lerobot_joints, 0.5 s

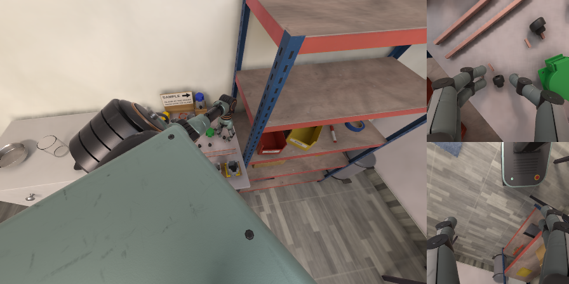R joints -46 9 138 6 -91 -83, 182 -255 99, 0 0 -100, 0 100 0, 126, tips 0 -75 146, 12 74 147, -12 74 147. L joints 22 25 56 28 -89 -81, 475 427 28, -13 -12 -98, -39 92 -6, 35, tips 0 26 145, 12 -26 146, -12 -25 146. Torso joints 927. Base. Head 51 57. Camera 96 55 795, 34 42 -84, 78 -63 0
{"right_j1.pos": -45.6, "right_j2.pos": 9.1, "right_j3.pos": 137.7, "right_j4.pos": 6.2, "right_j5.pos": -91.4, "right_j6.pos": -83.3, "right_grip.pos": 100, "right_thumb_x.pos": 0.0, "right_thumb_y.pos": -74.9, "right_thumb_z.pos": 145.6, "right_index_x.pos": 11.5, "right_index_y.pos": 73.6, "right_index_z.pos": 146.7, "right_middle_x.pos": -11.5, "right_middle_y.pos": 73.6, "right_middle_z.pos": 146.7, "left_j1.pos": 22.2, "left_j2.pos": 24.6, "left_j3.pos": 55.7, "left_j4.pos": 28.1, "left_j5.pos": -89.3, "left_j6.pos": -81.4, "left_grip.pos": 28, "left_thumb_x.pos": 0.0, "left_thumb_y.pos": 26.5, "left_thumb_z.pos": 145.1, "left_index_x.pos": 11.5, "left_index_y.pos": -25.5, "left_index_z.pos": 146.2, "left_middle_x.pos": -11.5, "left_middle_y.pos": -25.5, "left_middle_z.pos": 146.3, "t1.pos": 927.3, "forward.pos": 0.0, "left.pos": 0.0, "turn_left.pos": 0.0, "pan.pos": 51.2, "tilt.pos": 57.3}

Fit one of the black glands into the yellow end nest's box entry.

{"right_j1.pos": -45.6, "right_j2.pos": 9.1, "right_j3.pos": 137.7, "right_j4.pos": 6.2, "right_j5.pos": -91.4, "right_j6.pos": -83.3, "right_grip.pos": 100, "right_thumb_x.pos": 0.0, "right_thumb_y.pos": -74.9, "right_thumb_z.pos": 145.6, "right_index_x.pos": 11.5, "right_index_y.pos": 73.6, "right_index_z.pos": 146.8, "right_middle_x.pos": -11.5, "right_middle_y.pos": 73.6, "right_middle_z.pos": 146.8, "left_j1.pos": 22.8, "left_j2.pos": 24.0, "left_j3.pos": 53.3, "left_j4.pos": 27.4, "left_j5.pos": -87.7, "left_j6.pos": -82.2, "left_grip.pos": 24, "left_thumb_x.pos": 0.0, "left_thumb_y.pos": 23.8, "left_thumb_z.pos": 145.5, "left_index_x.pos": 11.5, "left_index_y.pos": -22.4, "left_index_z.pos": 145.9, "left_middle_x.pos": -11.5, "left_middle_y.pos": -23.3, "left_middle_z.pos": 146.8, "t1.pos": 927.3, "forward.pos": 0.0, "left.pos": 0.0, "turn_left.pos": 0.0, "pan.pos": 51.1, "tilt.pos": 57.3}
